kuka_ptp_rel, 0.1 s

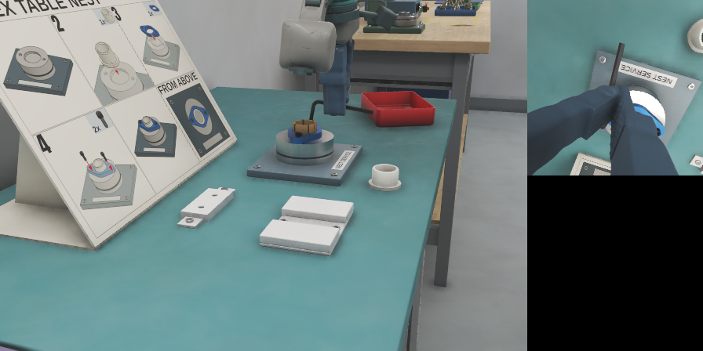R joints -19 45 108 -18 27 13, 539 135 86, 6 -13 -99, -37 92 -14, 0. Torso joints 315. Camera 19 829 297, 65 -67 -35, -72 -69 -2

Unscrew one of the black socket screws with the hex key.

PTP_REL {A1 1.10, A2 0.85, A3 -2.16, A4 0.49, A5 1.18, A6 -1.42}
